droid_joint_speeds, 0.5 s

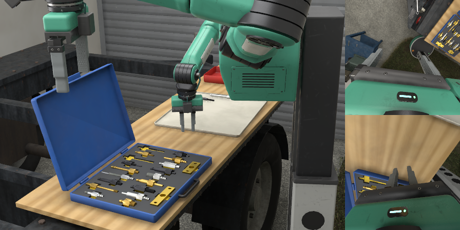R joints 49 70 -99 134 -136 69 -25, 292 -302 82, 0 -2 -100, -99 -16 0, 26. L joints 24 111 -7 107 114 -101 13, 389 559 550, 0 0 -100, 0 -100 0, 110. Torso joints 862. Base. Camera 64 1437 827, 15 -92 -37, -99 -15 -4

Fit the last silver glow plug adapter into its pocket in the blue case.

[-0.13, 0.53, 0.06, -0.09, 0.13, -0.42, 0.19, 0.76, -0.01, 0.00, 0.00, 0.00, 0.00, 0.00, 0.00, 0.00, 0.000, 0.000, 0.000, 0.000]
